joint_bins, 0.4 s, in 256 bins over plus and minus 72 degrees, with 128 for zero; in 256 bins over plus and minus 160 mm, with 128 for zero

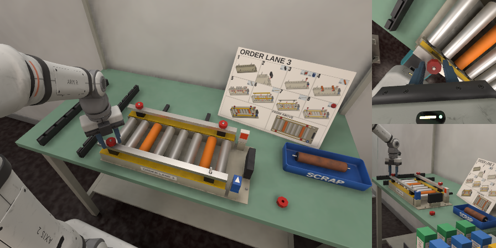R joints -24 -2 127 0 55 -25, 378 145 106, 0 0 -100, 76 -65 0, 39. Torso joints 387. Base. Camera 68 -235 616, 66 25 -71, 36 -93 1

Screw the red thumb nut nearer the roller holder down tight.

128 128 128 128 128 43 89 128 128 128 128
